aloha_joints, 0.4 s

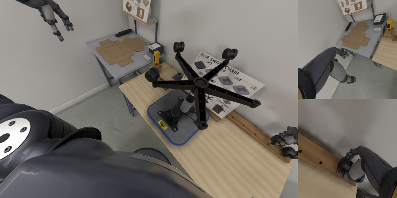R joints 54 70 -89 54 81 -21 28, 515 -674 90, 0 0 -100, 86 -51 0, 47, tips 15 14 124, 24 75 126, 6 75 126, -10 41 57, -22 42 51. L joints 88 90 -51 104 77 -96 34, 429 528 532, 0 0 -100, -91 -42 0, 78, tips 15 0 124, 24 -93 126, 6 -93 125, -10 -40 66, -21 -39 59. Torso joints 730. Base. Head 21 57. Camera 116 25 728, 51 20 -84, 36 -93 0
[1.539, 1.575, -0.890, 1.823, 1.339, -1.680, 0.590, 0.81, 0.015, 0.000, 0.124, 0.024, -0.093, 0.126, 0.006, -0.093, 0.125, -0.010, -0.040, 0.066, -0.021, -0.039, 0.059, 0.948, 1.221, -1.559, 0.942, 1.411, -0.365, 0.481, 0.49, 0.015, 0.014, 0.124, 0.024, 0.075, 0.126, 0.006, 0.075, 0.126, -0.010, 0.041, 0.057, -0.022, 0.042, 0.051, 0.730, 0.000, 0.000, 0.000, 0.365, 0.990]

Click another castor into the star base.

[1.538, 1.576, -0.890, 1.822, 1.339, -1.679, 0.589, 0.81, 0.015, 0.001, 0.124, 0.024, -0.093, 0.126, 0.006, -0.093, 0.125, -0.010, -0.040, 0.066, -0.021, -0.039, 0.060, 1.039, 1.367, -1.502, 1.191, 1.392, -0.490, 0.382, 0.33, 0.019, 0.060, 0.108, 0.022, 0.050, 0.119, 0.006, 0.051, 0.116, -0.010, 0.042, 0.056, -0.021, 0.041, 0.051, 0.730, 0.000, 0.000, 0.000, 0.362, 0.989]
